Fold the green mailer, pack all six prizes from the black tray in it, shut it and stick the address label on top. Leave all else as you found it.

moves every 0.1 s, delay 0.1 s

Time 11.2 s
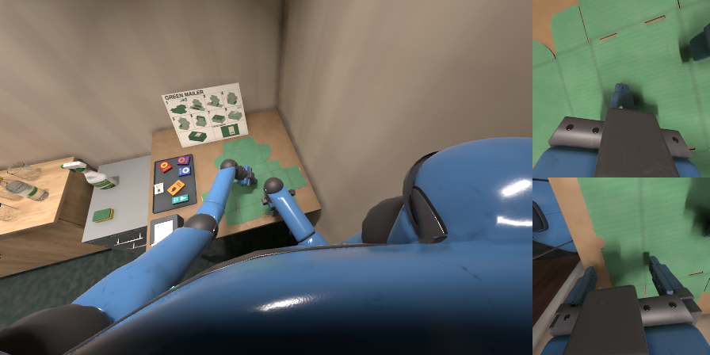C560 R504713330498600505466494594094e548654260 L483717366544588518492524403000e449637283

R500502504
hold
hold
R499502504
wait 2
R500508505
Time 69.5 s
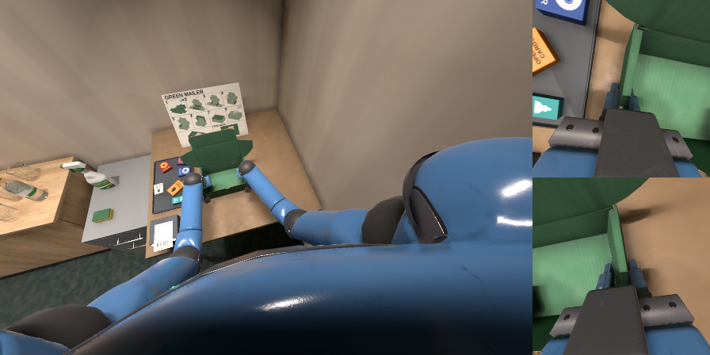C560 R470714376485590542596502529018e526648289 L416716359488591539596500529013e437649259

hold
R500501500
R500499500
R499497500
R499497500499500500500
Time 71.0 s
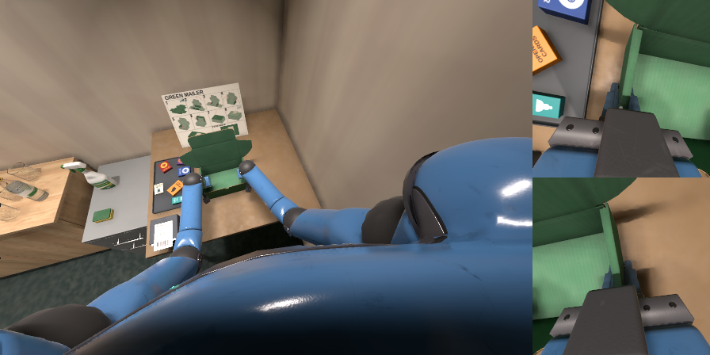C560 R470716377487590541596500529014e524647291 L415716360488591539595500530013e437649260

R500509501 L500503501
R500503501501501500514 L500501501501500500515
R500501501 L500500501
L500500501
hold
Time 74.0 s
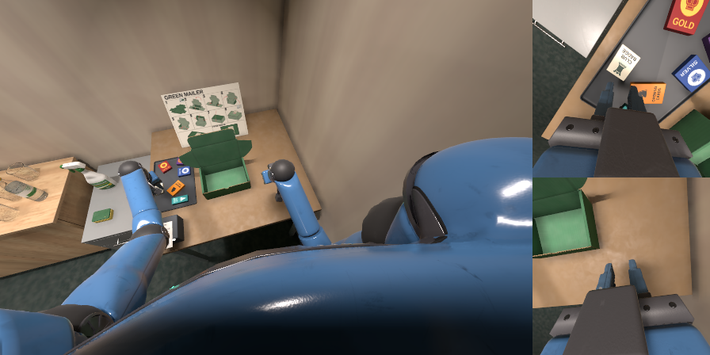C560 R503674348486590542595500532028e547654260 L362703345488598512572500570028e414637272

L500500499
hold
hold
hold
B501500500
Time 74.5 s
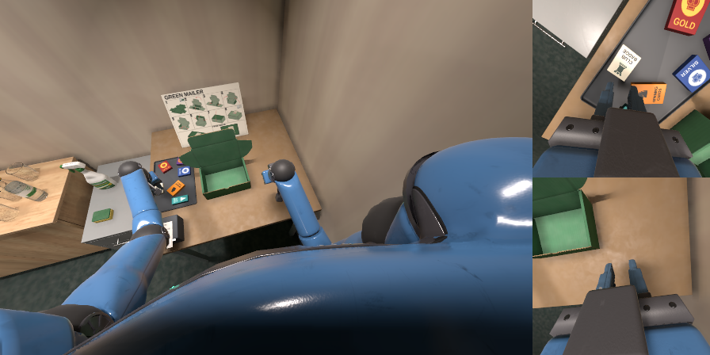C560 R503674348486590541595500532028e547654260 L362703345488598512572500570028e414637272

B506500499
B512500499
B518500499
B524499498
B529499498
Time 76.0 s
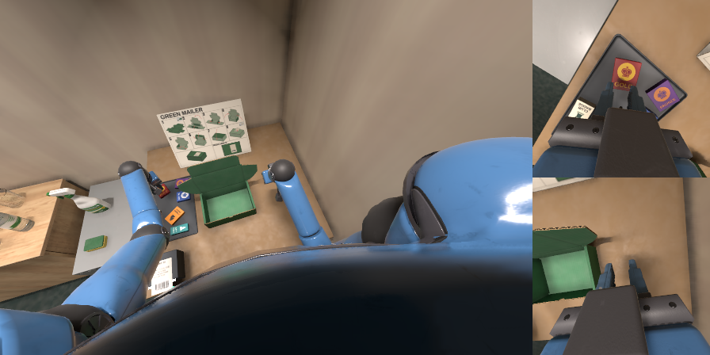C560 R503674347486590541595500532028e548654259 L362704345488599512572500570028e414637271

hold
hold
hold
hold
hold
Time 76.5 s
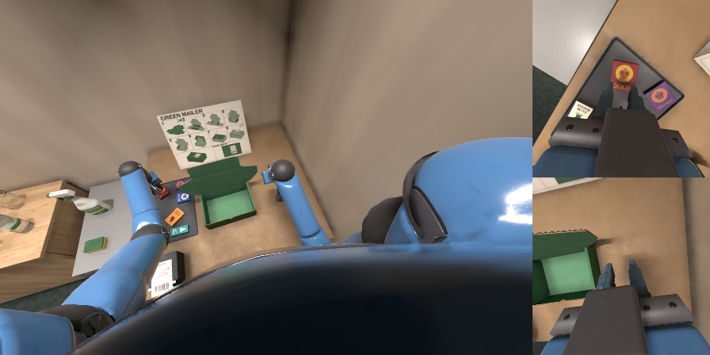C560 R503674348486590542595500532028e547654260 L362703345488598512572500570028e414637272

R515489491500500500504 L501500504500500500540
R528480483 L502500507500501500540
R521485486 L502499504500501500540
R508495494 L501498500500500500540
L500500500500500500537
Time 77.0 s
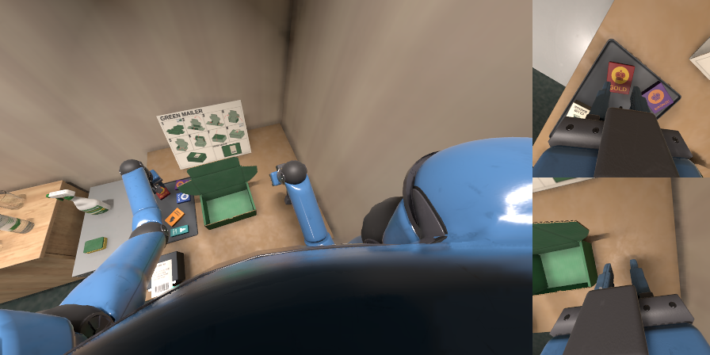C560 R511668343486590542595500532032e549654255 L362703347488598512572500569059e413636274

L500501501
hold
hold
hold
hold
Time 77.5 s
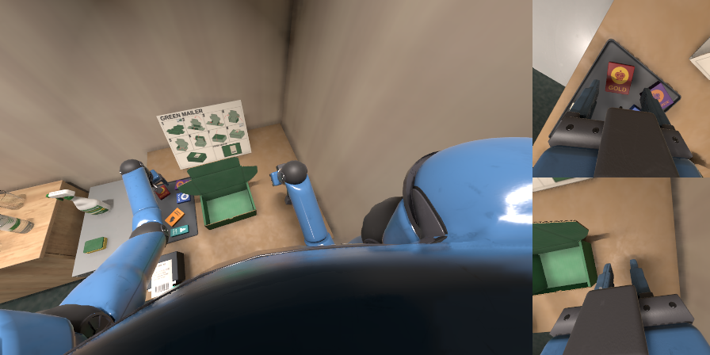C560 R511669343486590542595500532032e549654255 L363703347488598512572500569075e414636274

hold
L497511500
L495523502500499499500
L495524502
L496519502
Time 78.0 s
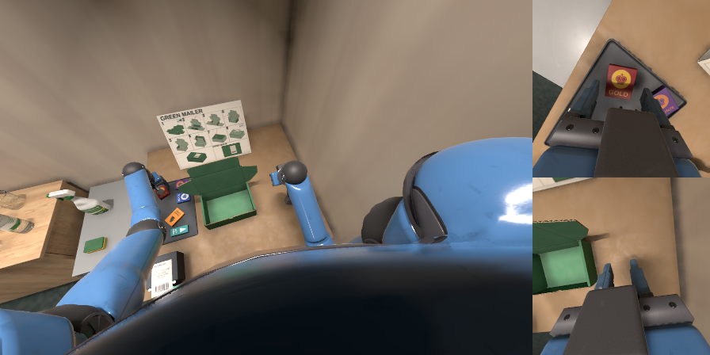C560 R511669343486590542595500532032e549654255 L361711347489599512572500570075e411633276

L497516502
L498513502
L499507501
L500502500
hold
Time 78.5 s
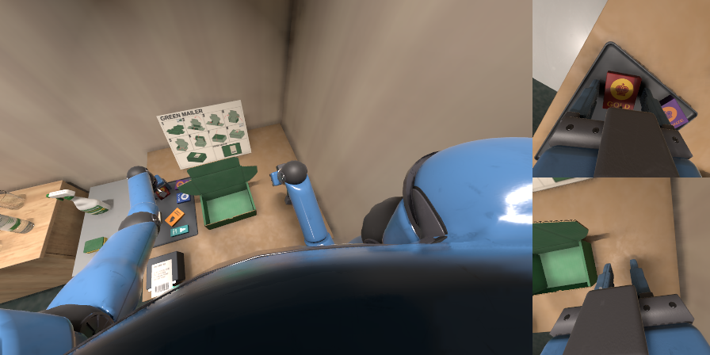C560 R511669343486590542595500532032e549654255 L360717348488599512572500570075e409630279

L501500500500500500468
hold
hold
L500499500
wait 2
L500497500
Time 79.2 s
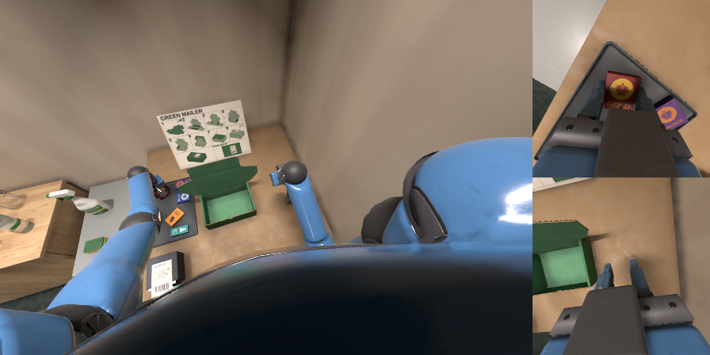C560 R511669343486590542595500532032e549654255 L360717348489599512572500570054e409630279

L500484500
L500470500
L500463499
L500465499
L500478500500500500500
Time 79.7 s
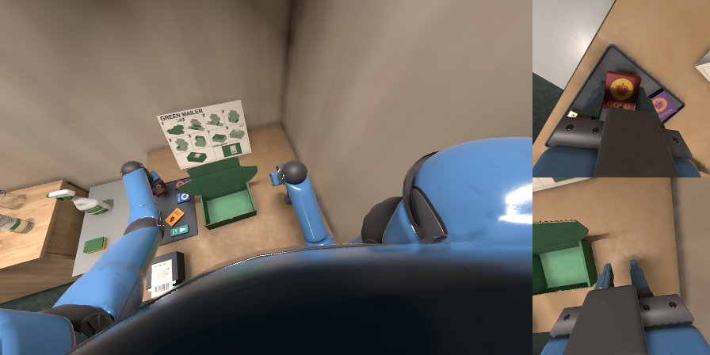C560 R511669343486590542595500532032e549654255 L360704348488599513572500570054e412634275

hold
hold
hold
L514494483501503500500
L529488466501506500500
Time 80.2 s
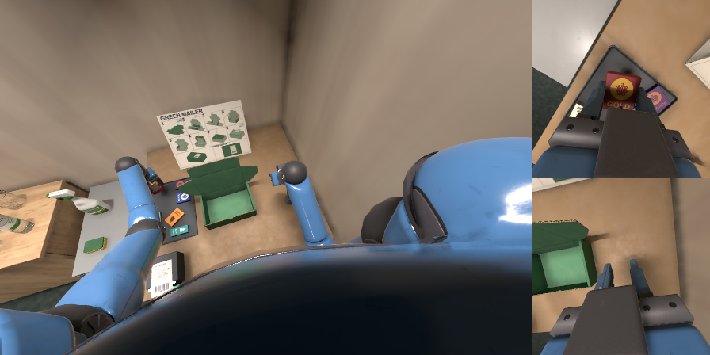C560 R511669343486590541595500532032e550654255 L361700348488599513572500569054e414637272

L536486458501507500500
L537485459500507500500
L540487461500507499500
L542489465500508499500
L544491470500508499500
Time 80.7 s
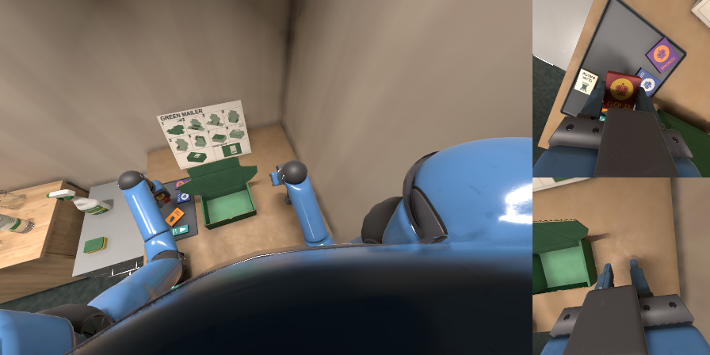C560 R511668343486590542595500532032e549654255 L381693327490598516581498559054e431651249

L548492475501508499500
L552495483500508500500
L554498492499508500500
L555501500499508500500
L556504507499508500500
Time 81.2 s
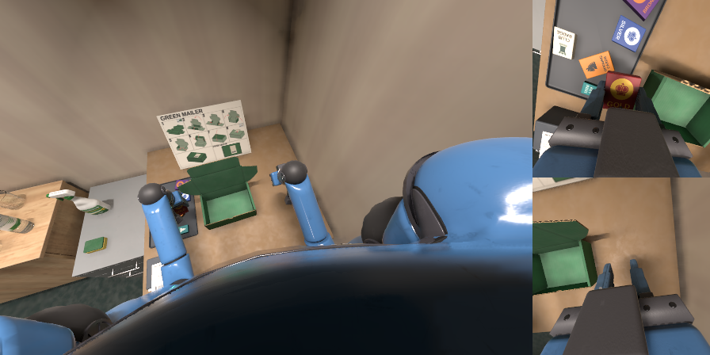C560 R511668343486590542595500532032e549654255 L411690318493598517589499545054e441654235

L555505511499508500500
L554506513499507500500
L548510513499506499500
L540516512500506499500
L527527508
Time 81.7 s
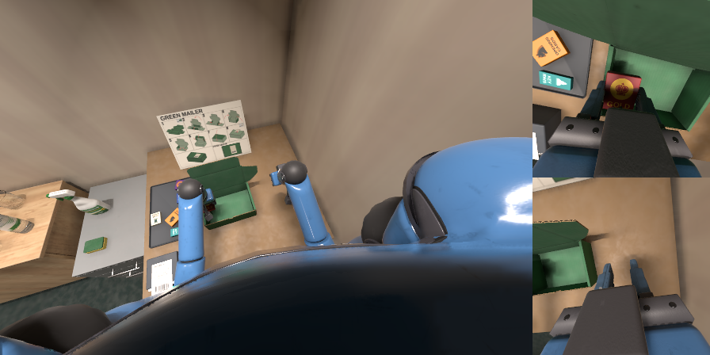C560 R511669343486590542595500532032e549654255 L436694324494598516594500534054e443654236

L514536505500502500500
L505538502
L501535501
L500529499
L500521499
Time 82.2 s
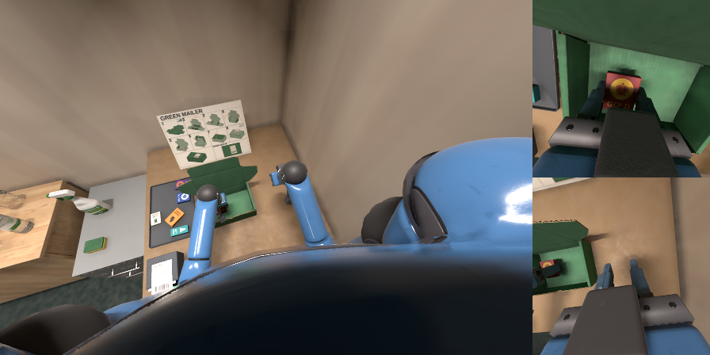C560 R511669343486590542595500532032e549654255 L442713326494599516595500532054e444654236

L500510500
L500503500500500500513
hold
hold
hold
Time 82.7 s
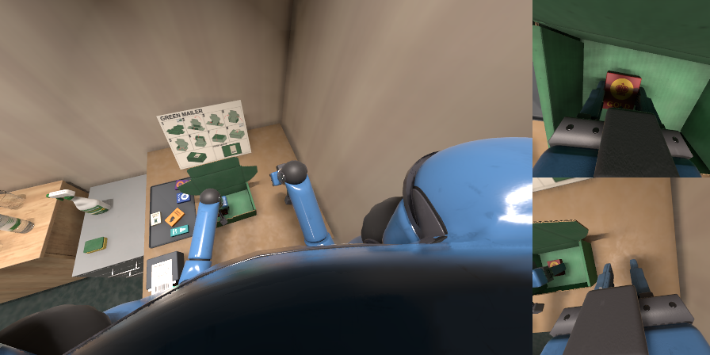C560 R511669343486590542595500532032e549654255 L442717326495599516595500532067e444654236

L500497500
L500479500
L500458500
L500447500
L498448499500501500505
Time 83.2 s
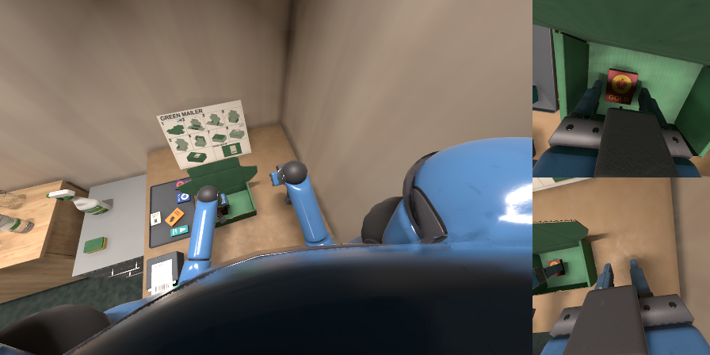C560 R511669343486590542595500532032e549654255 L442705326495598517595500532067e444654236

L481467494498510500500
L462490488496520501500
L451502484496524502500
L450504485496525502500
L450506487495525502500
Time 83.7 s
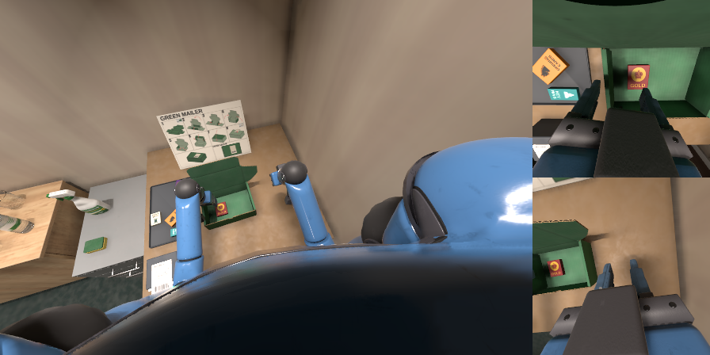C560 R511669343486590542595500532032e549654255 L423695320498599513600502498072e442654236

L450508489495525502500
L450511491495524501500
L450514493494524501500
L450516495494523501500
L452515496495522501500
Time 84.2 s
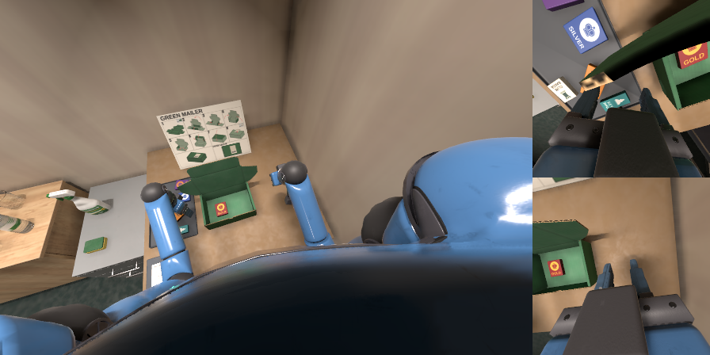C560 R511669343486590542595500532032e549654255 L398700315501600504591501458072e434652244

L469509497497514501500
L489503499498505501500
L499500500
L501499500500500501500
L500501499
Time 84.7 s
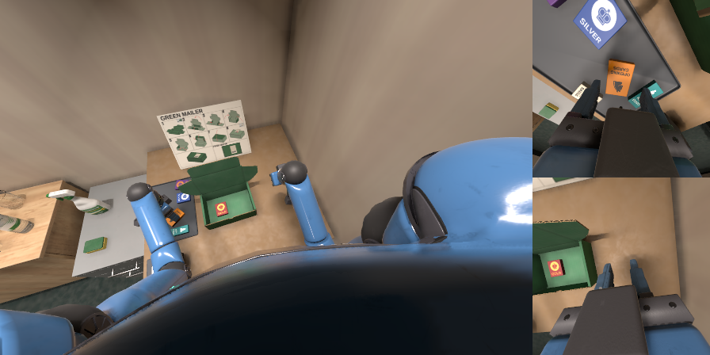C560 R511669343486590542595500532032e549654255 L387704314501600500582499443072e431651248

L498511500
L497521500
L497523500500499500500
L498521500
L499518500
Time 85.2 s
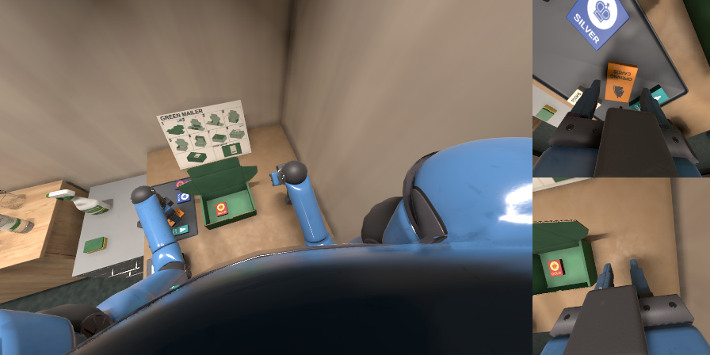C560 R511669343486590542595500532032e550654255 L386713314500600500583499444072e431651248

L500515500
L500509500
hold
hold
L501499500500500500468
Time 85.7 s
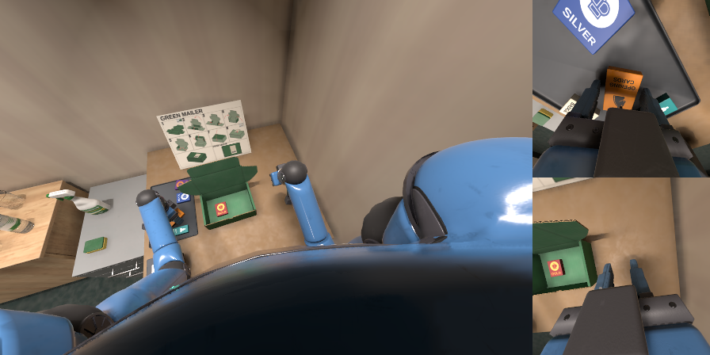C560 R511669343486590542595500532032e549654255 L386718314500600500583500444072e430651248

hold
hold
hold
hold
hold
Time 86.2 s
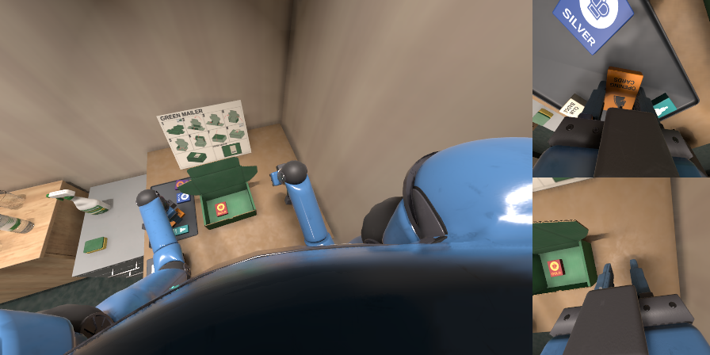C560 R511669343486590542595500532032e549654255 L386717314500600500583500444051e430651248

L499498500
L499486500
L500471500
L501463499
L501464500
L500477500
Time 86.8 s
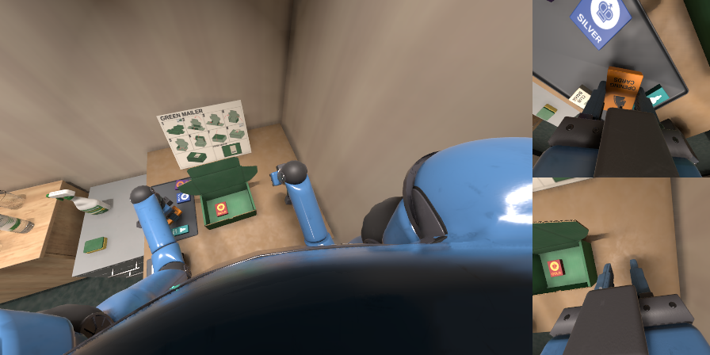C560 R511669343486590542595500532032e549654255 L386705314500600500583500444051e431651248

hold
hold
hold
L522494493500505500500
L546488487500510499500
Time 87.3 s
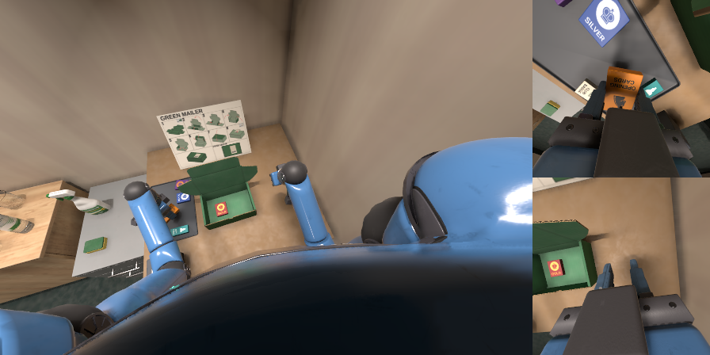C560 R511669343486590541595500532032e550654255 L390700313500600500581499441051e433652246

L555486488499512499500
R501499499 L555487493499512498500
L555490501499513498500
L554493508499513498500
L553495516499513499500
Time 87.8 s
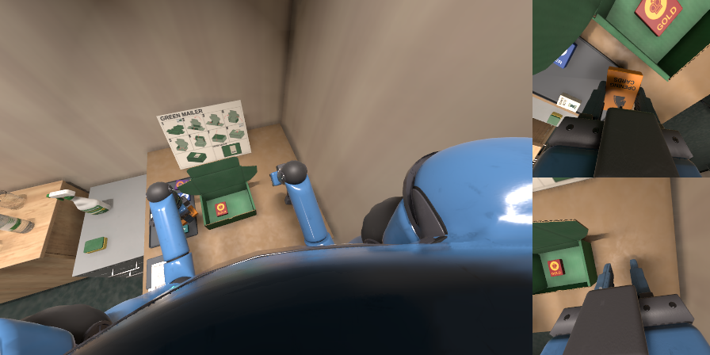C560 R511668343486590542595500532032e549654255 L416695311501600498567498426051e440654238

L553497520500513499500
L553498523501513500500
L553499524502513500500
L552500525502512500500
L550501525501512500500
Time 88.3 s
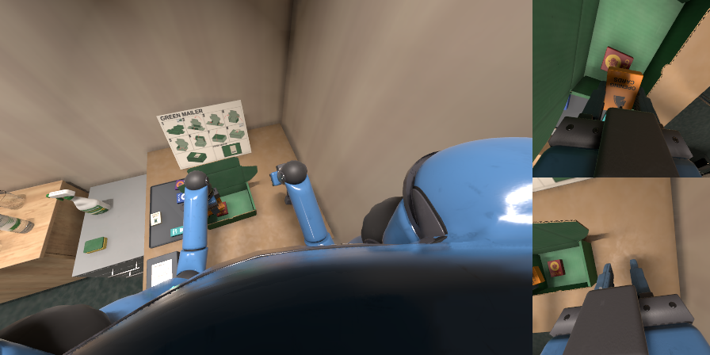C560 R511668343486590542595500532032e549654255 L448694324500600499545499411051e444652246

L546505523501511500500
L539512520501509500500
L524524513501506499500
L511535506
L504539502
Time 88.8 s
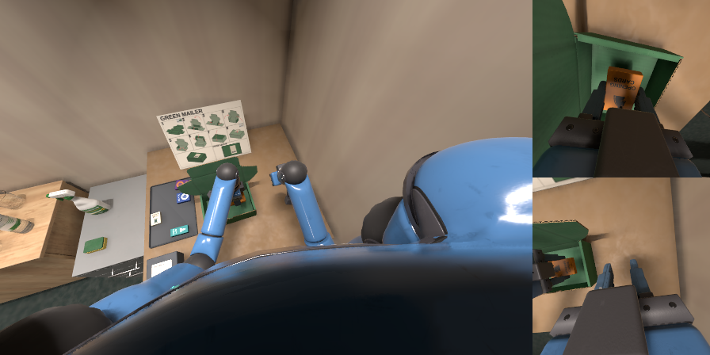C560 R511668343486590542595500532032e549654255 L464704332500600499532499405051e449650254

L501535500
L499528500
L499520500
L500510500
L501503500500500500513
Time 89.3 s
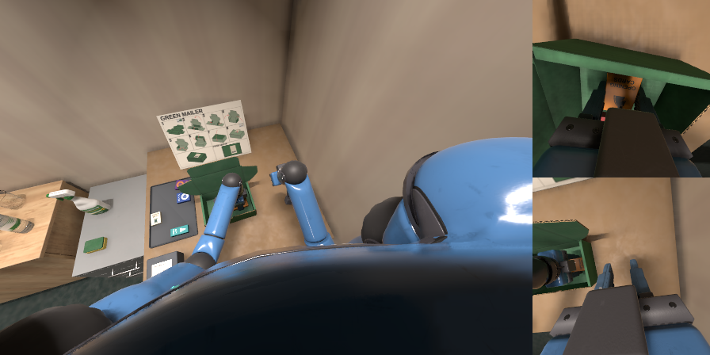C560 R511668343486590542595500532032e549654255 L464717332500600500532500405051e449650254

hold
L500500500
hold
L500496500
L500477500
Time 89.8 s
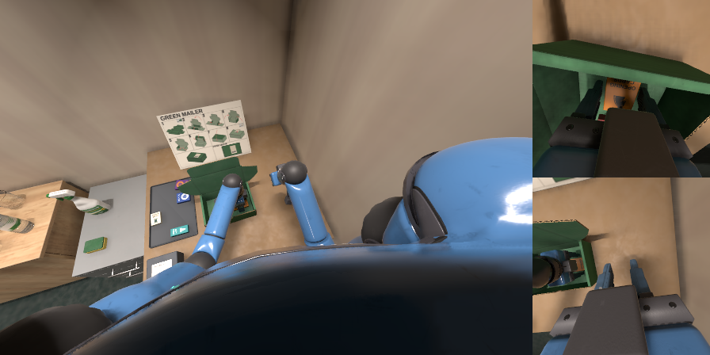C560 R511668343486590542595500532032e549654255 L465718332500600500532499405064e449650255

L500456500
L500446500
L496449498500500500505
L479469492501500499500
L460490485502501497500
